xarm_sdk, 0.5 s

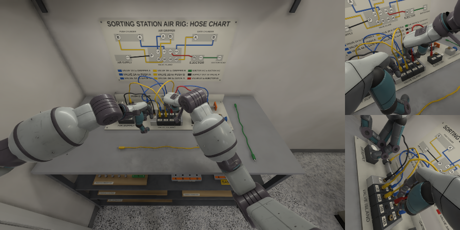R 698 -3 135, 39 -7 -92, 67 71 23, 0, tips 20 49 152, 34 74 155, 8 59 152. L 567 113 157, 0 -34 -94, -99 13 -5, 35, tips 23 -20 140, 23 -96 142, 9 -54 93. Base. Head 0 45. Camera 117 0 665, 71 0 -71, 0 -100 0
right.set_servo_cartesian([698.0, -2.9, 135.3, 165.9, 19.1, 132.1])
right.set_gripper_position(0)
right.move_thumb(20.4, 49.5, 152.4)
right.move_index(34.3, 74.0, 155.1)
right.move_middle(7.8, 59.4, 152.1)
left.set_servo_cartesian([566.7, 112.6, 156.8, -177.2, -19.6, -98.6])
left.set_gripper_position(248)
left.move_thumb(23.0, -20.0, 139.8)
left.move_index(23.4, -96.3, 141.5)
left.move_middle(8.6, -54.0, 93.1)
base.move(0.0, 0.0, 0.0)
head.move(-0.1, 45.0)

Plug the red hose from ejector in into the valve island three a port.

right.set_servo_cartesian([754.9, -2.6, 116.6, 167.5, 17.5, 126.2])
right.move_thumb(24.4, 70.7, 143.8)
right.move_index(31.4, 59.8, 149.8)
right.move_middle(8.2, 53.6, 148.9)
left.set_servo_cartesian([532.7, 138.2, 96.4, -177.2, -2.4, -92.5])
left.move_thumb(23.4, -19.9, 140.0)
left.move_middle(8.7, -54.0, 93.2)
base.move(0.1, 0.0, 0.0)
